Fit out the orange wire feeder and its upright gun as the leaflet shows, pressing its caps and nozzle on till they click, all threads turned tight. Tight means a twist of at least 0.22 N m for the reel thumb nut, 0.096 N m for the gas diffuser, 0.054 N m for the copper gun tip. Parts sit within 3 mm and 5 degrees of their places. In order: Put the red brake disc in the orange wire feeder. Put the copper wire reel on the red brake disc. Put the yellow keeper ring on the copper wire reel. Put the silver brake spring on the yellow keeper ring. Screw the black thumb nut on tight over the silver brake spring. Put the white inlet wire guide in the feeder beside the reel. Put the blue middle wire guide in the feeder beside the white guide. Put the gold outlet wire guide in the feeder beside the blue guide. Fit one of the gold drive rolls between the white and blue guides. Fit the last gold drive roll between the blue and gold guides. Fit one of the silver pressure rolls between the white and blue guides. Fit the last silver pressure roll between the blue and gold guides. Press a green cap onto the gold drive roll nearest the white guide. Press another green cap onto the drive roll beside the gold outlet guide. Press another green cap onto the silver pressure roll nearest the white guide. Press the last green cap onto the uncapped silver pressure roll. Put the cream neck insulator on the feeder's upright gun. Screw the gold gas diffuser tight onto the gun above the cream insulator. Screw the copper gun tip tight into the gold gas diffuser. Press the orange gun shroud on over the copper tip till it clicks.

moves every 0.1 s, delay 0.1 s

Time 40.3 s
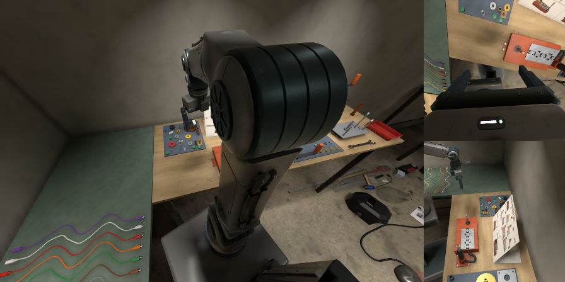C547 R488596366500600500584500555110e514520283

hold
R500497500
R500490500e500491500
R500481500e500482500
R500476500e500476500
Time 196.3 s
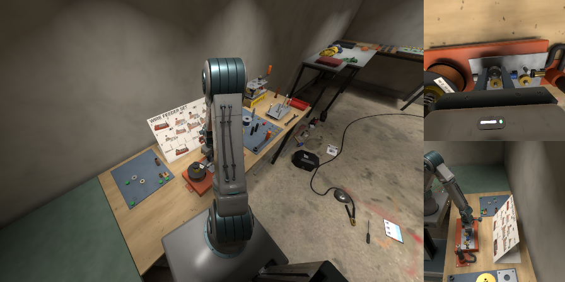C547 R498675377500600500572500570028e507539337

hold
hold
R500501500500500500510
R500500500
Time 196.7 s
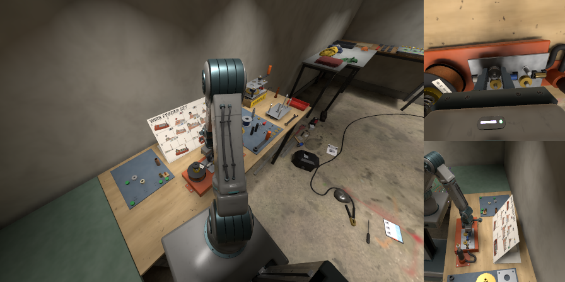C547 R498676377500600500572500570028e507539338

R500494500
R499486500
R494476498501501500500
R486469496
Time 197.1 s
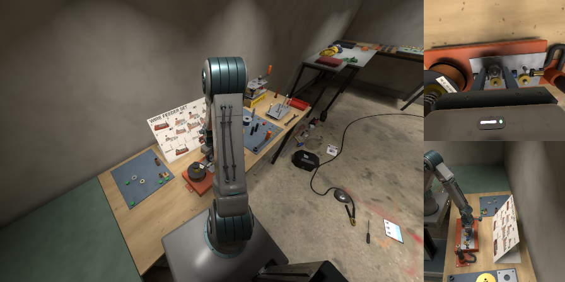C547 R498672377500600500572500570038e507538336

R470470494500503500500
R456475491499504500500
R447484489500506500500
R444491488500506500500
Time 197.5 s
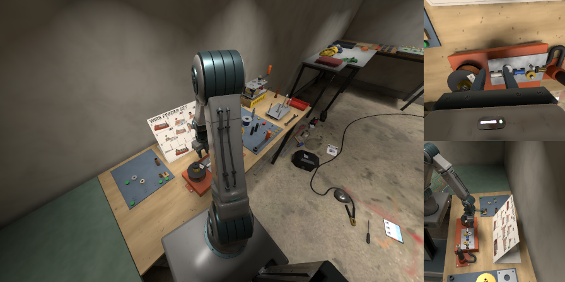C547 R485661374500600500575500566038e503532326

R443497488500506500500
R443500488500506500500
R443502488500507500500
R443503487500507500503
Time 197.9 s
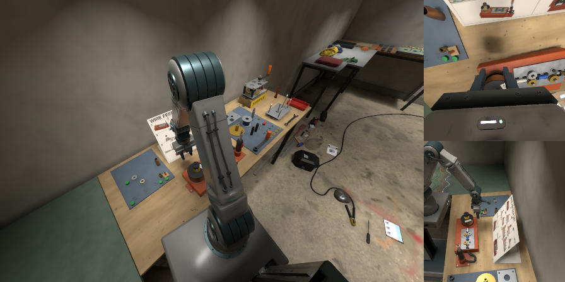C547 R462660369500600500581499559038e493532323

R443504488500507501500
R443505489500507501500
R444507488500507500500
R444508488500507500500
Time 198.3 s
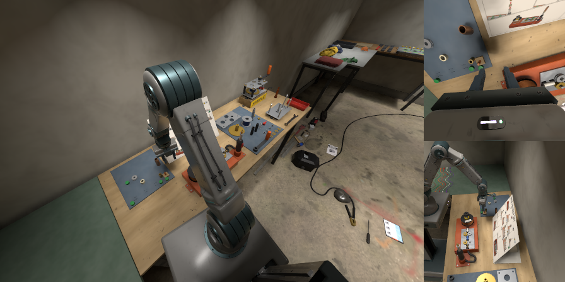C547 R439662364500600500586500551041e480536322

R444508488500507501500
R444508488500507501500
R444510488500507500500
R444512488500506500500
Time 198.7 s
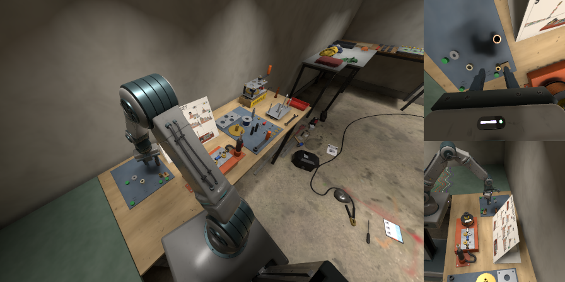C547 R416665359500600500591500542041e467543321

R445514489500506501500
R448515489500505501500
R456517491500505500500
R466517493
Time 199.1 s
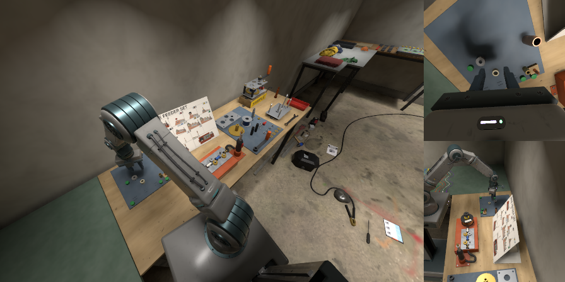C547 R395671354500600500594500535041e453553319

R479515496500502501500
R488512498
R494509499
R497506499
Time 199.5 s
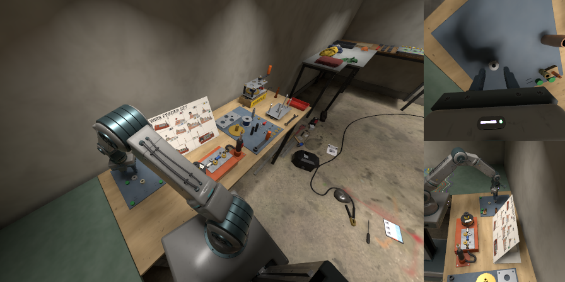C547 R387677352500600500595500532041e445561319

hold
R501500500
R501500500
hold
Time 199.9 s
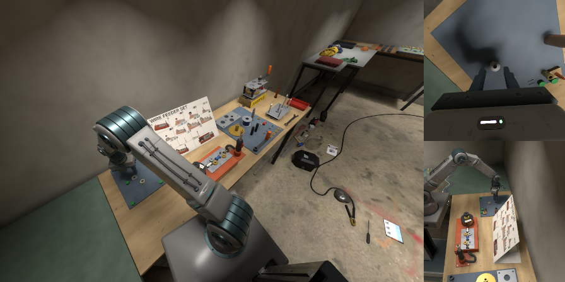C547 R386678352500600500595500532041e445562319

hold
R501505500
R501510501
R501518501
R500521501
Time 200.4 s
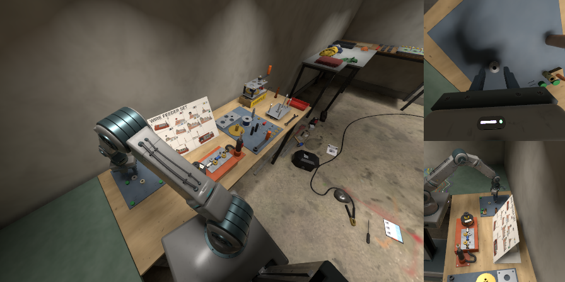C547 R387681352500600500595500532041e444563319

R501520500
R500513500501500500500
R500508500
hold
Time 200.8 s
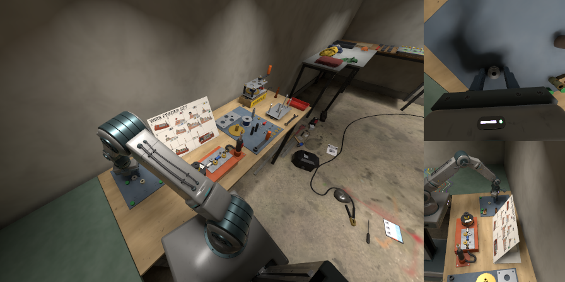C547 R387688352500600500595500532041e442567321

hold
R501500500
R501500500500500500473
hold
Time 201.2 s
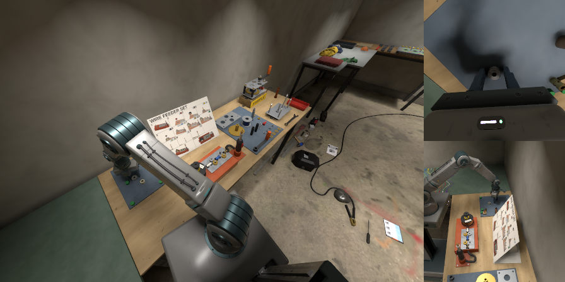C547 R387688352500600501595500532041e441568321

R500500500
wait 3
R500493500
R502486501
R511478503500499500500
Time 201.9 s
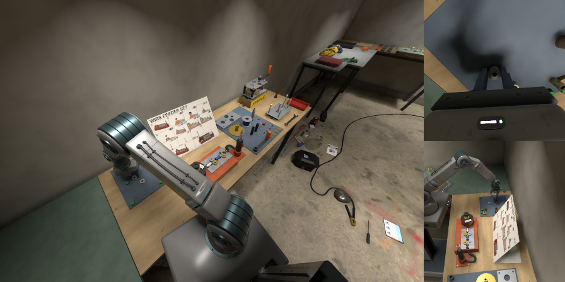C547 R387688352500600500595500532029e442567320

R523475507
R537475511500497500500
R547478514500496500500
R553482515500495500500
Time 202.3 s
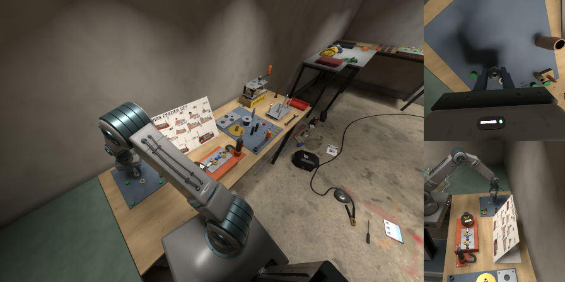C547 R395679355500600501594500534029e449558321

R554485516500495500500
R555487516499494499500
R555488516499494499500
R555489516500494499500
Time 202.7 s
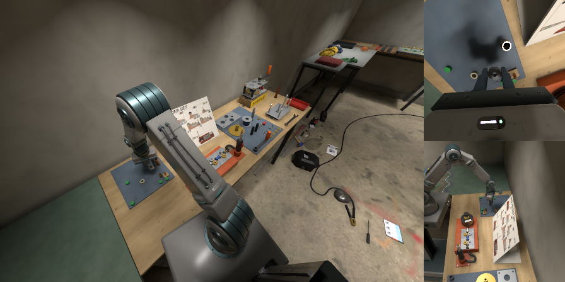C547 R416672361499600501591500541029e462548324

R555490516500494500500
R555490516500494500500
R556491516500494500500
R556492516500494499500
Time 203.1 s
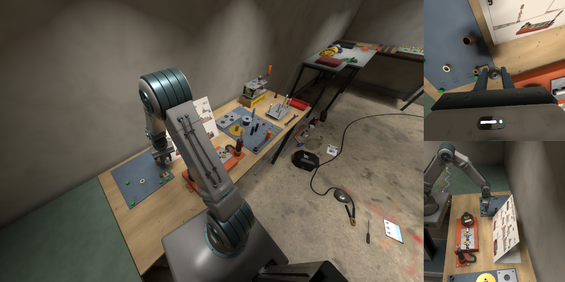C547 R438668368499600500587500548029e476541327

R556492516500494499500
R555492516499493499500
R555493516500493500500
R555494516500494500500
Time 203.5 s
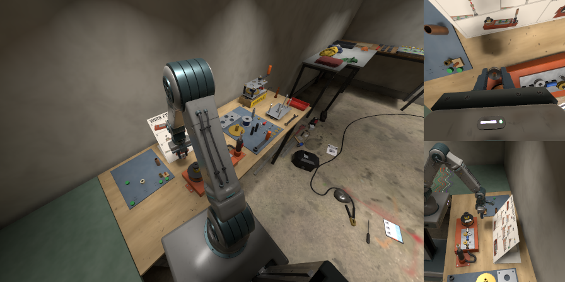C547 R461665375500600500583500556029e489536329

R556494516500494500500
R556495516500494499500
R556496516500495499500
R555499516500495500500
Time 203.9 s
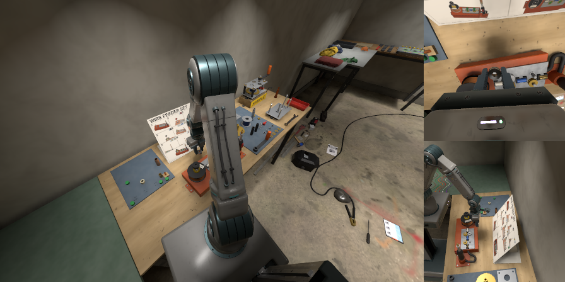C547 R483662382500600500577500563029e502534330

R554501516500495500500
R547505514500496500500
R537507511
R523509507500499499500
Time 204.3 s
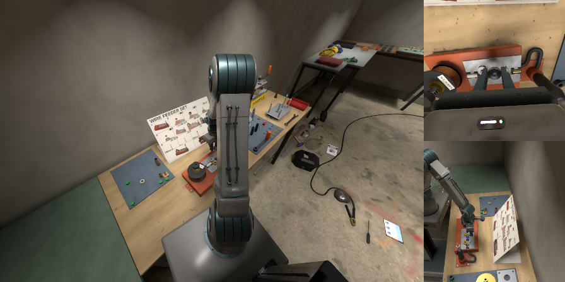C547 R504663388500600500573500568029e512535333

R514510504
R506508502500499500500
R503505501
R501502500
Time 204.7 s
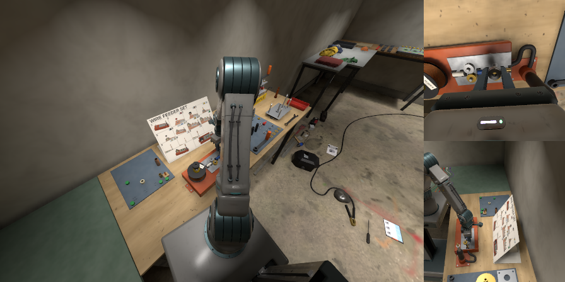C547 R511667390500600500572500569029e516538337

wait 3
R500500500
hold
hold
R500501500
R499503500
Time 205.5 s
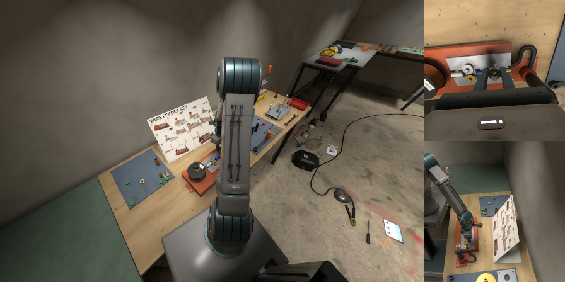C547 R512667390500600500572500569029e516538337

R499505500
R499505500500499500500
R500505500
R500506500
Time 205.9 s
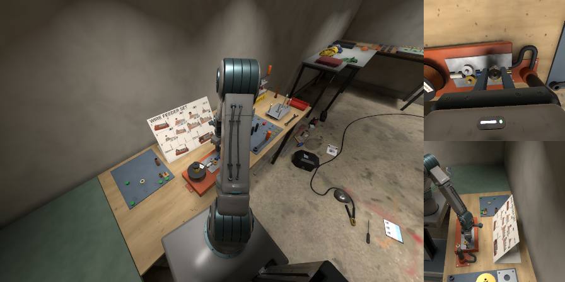C547 R511669390500600500572500570029e516539338

R501506500
R500506500
R500505500
R500505500
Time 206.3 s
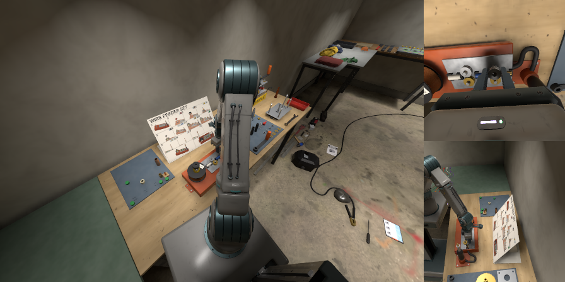C547 R511671390500600500571500570029e516540340

R500505500
R500506500
R500506500
R500505500
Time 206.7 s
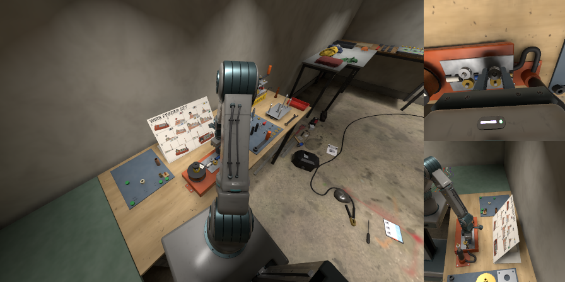C547 R511674390500600500571500570029e516542342

R500505500
R500505500
R500504500
R500502500
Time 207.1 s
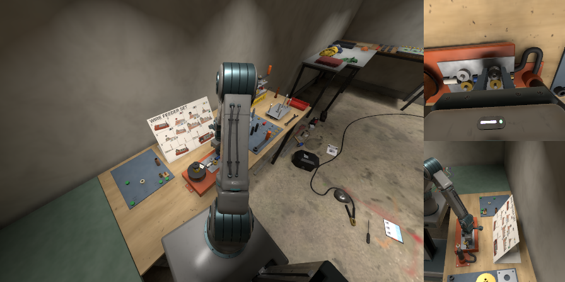C547 R511676390500600500571500570029e516543343

hold
hold
R500500500500500500510
R500499500500500500509
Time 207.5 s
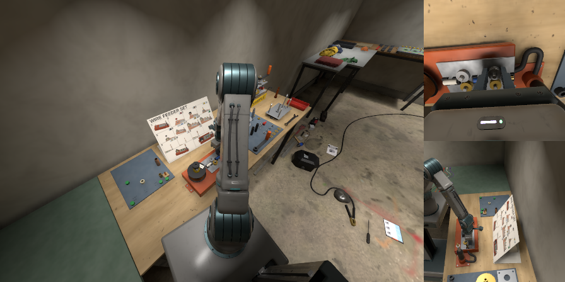C547 R511676390500600500571500570029e516543343

R500494500
R499486499
R494476496
R487470491
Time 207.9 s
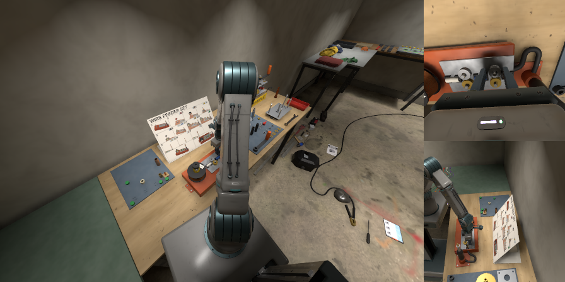C547 R511673390500600500571500570038e516542342

R474471483
R463476476
R455484471
R453490470
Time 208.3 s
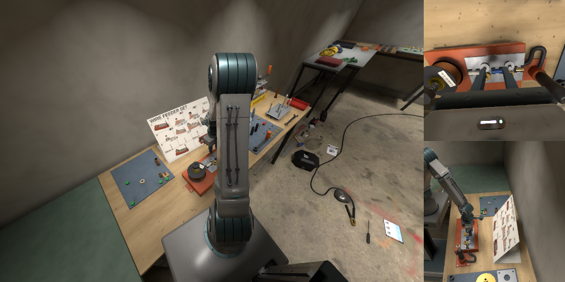C547 R500662383500600500571500570038e511534331

R452495470
R452497470500500500497
R452499469
R452501468
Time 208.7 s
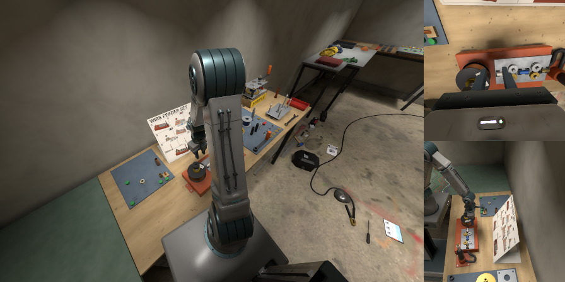C547 R481660370500600500571500570035e503530323

R452502469
R452504469
R452504470
R452505469500500500497
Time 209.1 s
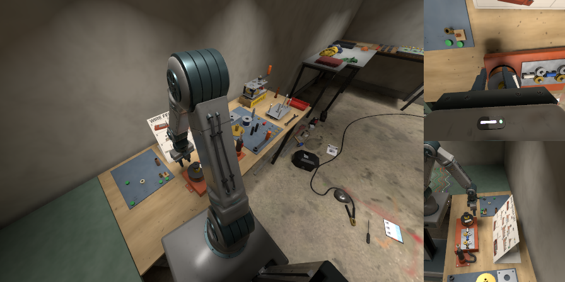C547 R461661357500600500571499570035e494530318

R452505469
R453506469
R453506470
R453507470
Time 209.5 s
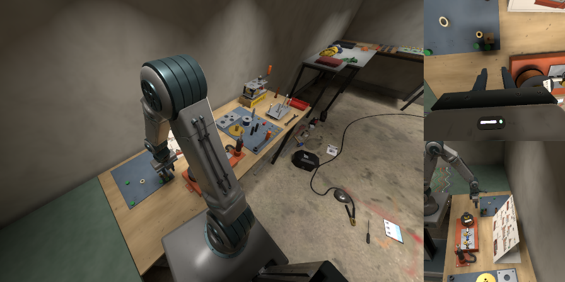C547 R443663345501600501572499570032e483531315

R452507469
R453508469e472511495
R453509470e472513495
R453511470e470515493
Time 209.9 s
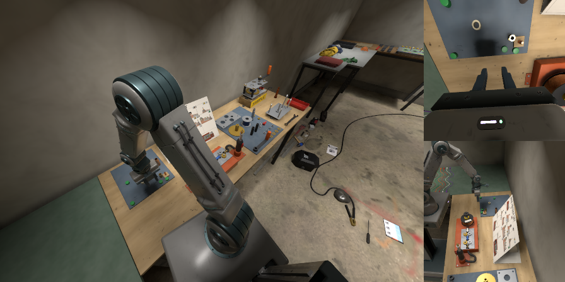C547 R424666332501600501572499570032e472535312

R453513470e468517489
R455514471
R462515476
R471515481
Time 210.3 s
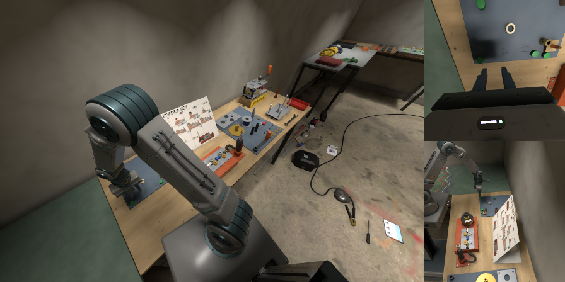C547 R405672320501600500571499570032e459542308

R482514488
R490512493
R495509497
R498505499
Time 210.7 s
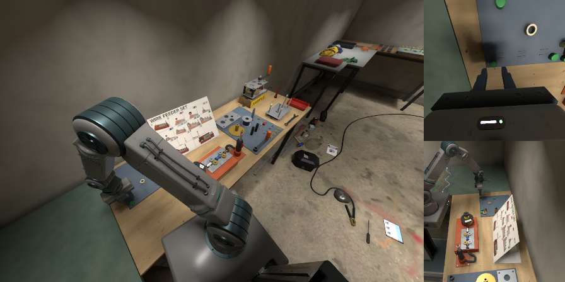C547 R398677315501600500572499570032e451548305

R499502500
hold
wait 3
R501505500
R502511501
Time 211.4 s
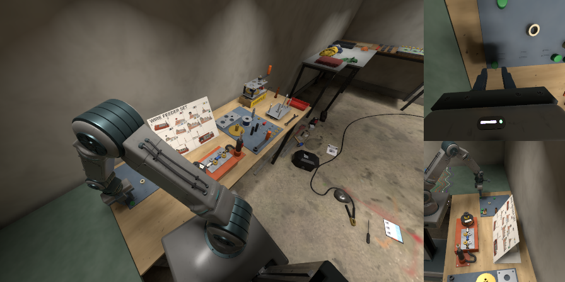C547 R398678315500600500572500570032e450549305

R502519501
R501523500
R500521500
R500515500
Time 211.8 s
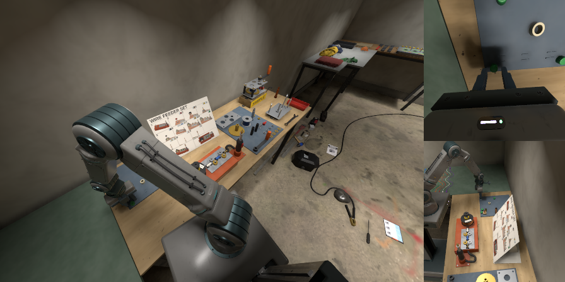C547 R398685315500600500572500570032e447553306

R500508500
R500504500
hold
hold
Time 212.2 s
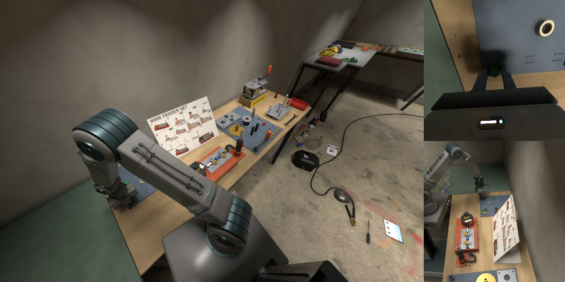C547 R398689315500600500572500570032e444556307

R501500500500500501476
hold
hold
hold
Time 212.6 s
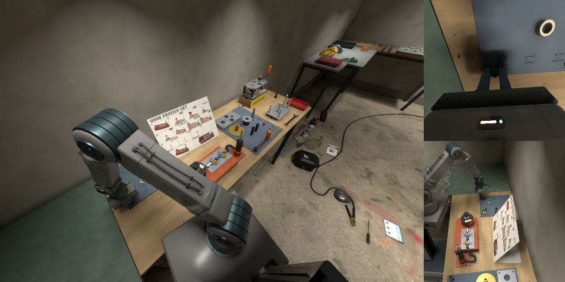C547 R398689315500600500572500570018e444555307

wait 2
R500493500
R501485501
R505475507
R512470514
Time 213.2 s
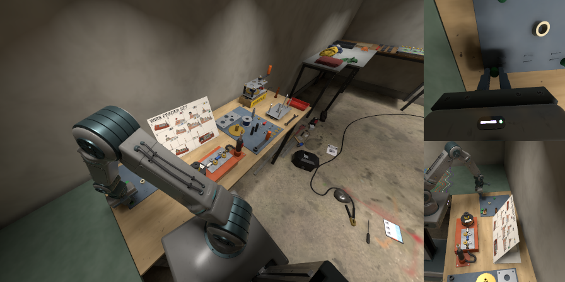C547 R399685315499600500571500570018e446554307

R522468525
R530470534
R534474540
R535478542
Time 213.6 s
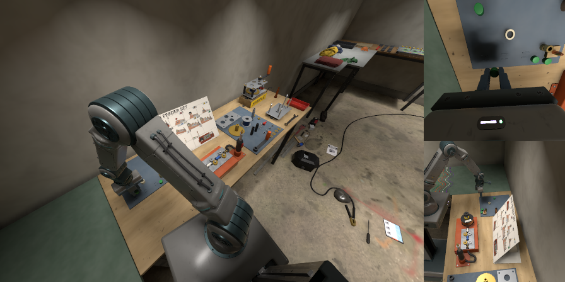C547 R408673326499600500571500570018e457545310

R536481542
R538482542
R539484541
R542485539
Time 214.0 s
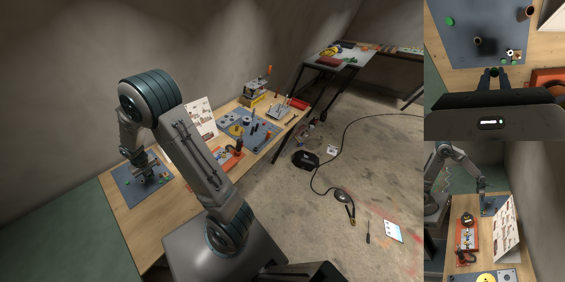C547 R422665343499600500571500570018e470538317

R544487536
R547488533
R550490529
R552491525
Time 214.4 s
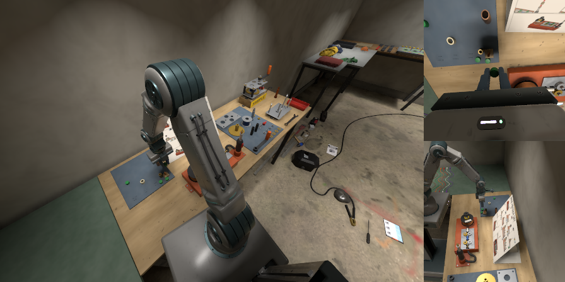C547 R440660358499600500571500570018e482534320

R554494521
R556496517500500499500
R557497513
R558499509
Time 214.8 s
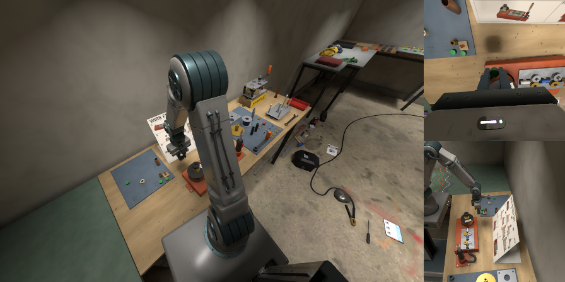C547 R462658366500600500571500570018e494531321

R558501506
R559503504
R558506504
R556510504
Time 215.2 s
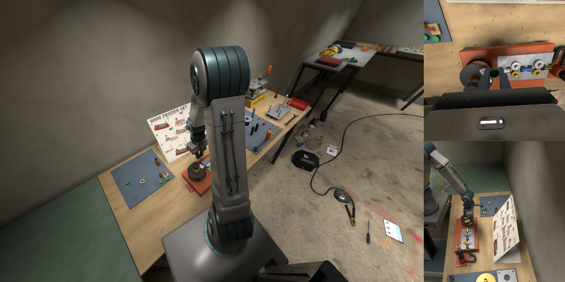C547 R485658369500600500571500570018e504529320

R546514504
R535516503
R521516502
R512514500
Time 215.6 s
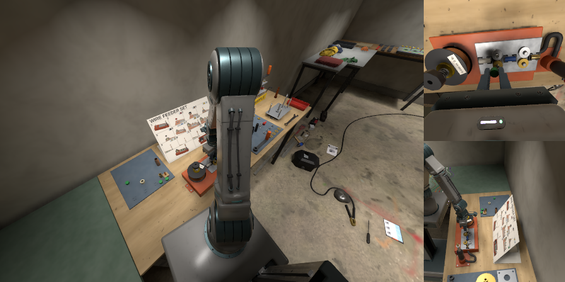C547 R503664371500600500571500570018e511530324

R504510500
R501506500
R500503500
hold
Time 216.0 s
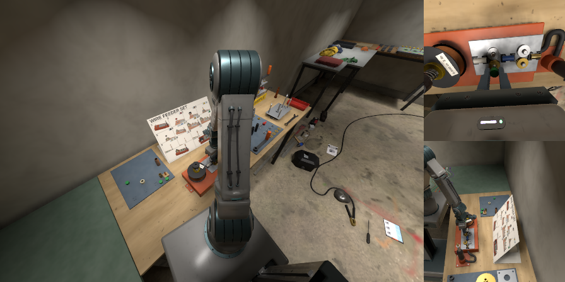C547 R505668371500600500571500570018e512532328

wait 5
R500501501
R500504501499501500500
R500506501
R500506501
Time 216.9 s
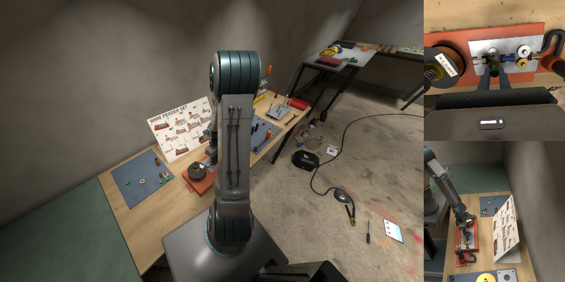C547 R505668371500600500572500570018e512533329

R500505500
R500505500
R500506500
R500507500
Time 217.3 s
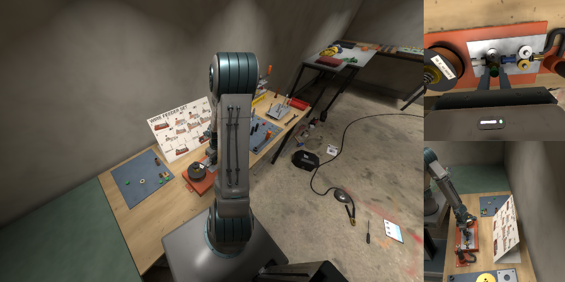C547 R505671371500600500572500569018e512534331

R499506500
R500507500
R500507500
R500506500
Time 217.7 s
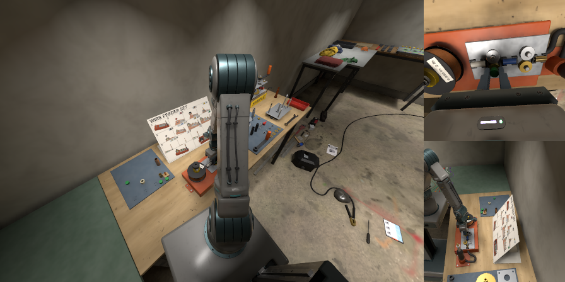C547 R504673371500600499572500569018e512535333

R500507500
R500509500
R500509500
hold
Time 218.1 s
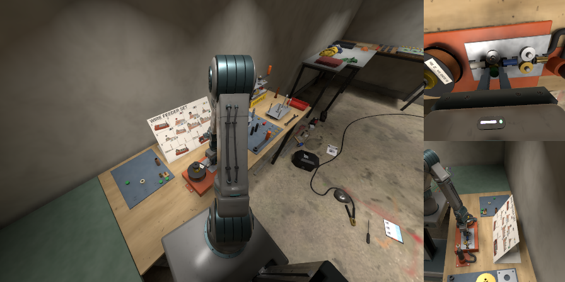C547 R504674371500600500572500569018e511536334

hold
R500505500
R500501500500500500510
R500500500
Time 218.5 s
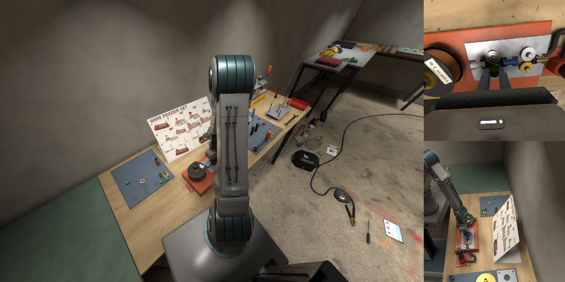C547 R504674371500600500572500569018e511536334

hold
hold
R500498500
R500492500
R499485500
